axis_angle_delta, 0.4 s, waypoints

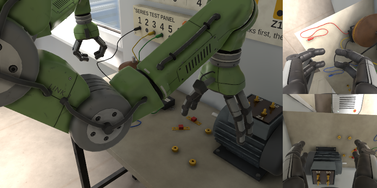R 375 -263 207, 0 0 -100, 0 100 0, 126, tips 18 -74 147, 18 74 147, -18 74 147, -18 -74 147. L 443 334 168, 6 -2 -100, 88 -48 6, 23, tips 18 19 131, 18 -19 130, -18 -20 131, -18 19 130. Base. Camera -78 -494 577, 59 62 -52, 71 -70 -3

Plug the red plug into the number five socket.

right position: 0.0 0.0 0.0
left position: -3.4 4.3 -6.4; rotation: 0.05 0.03 -1.00 45.3; gripper: 2.2; thumb: 0.0 0.0 -0.1; index: 0.0 0.0 0.0; middle: 0.0 -0.1 0.0; ring: 0.0 0.0 0.0
base: 0.0 0.0 0.0
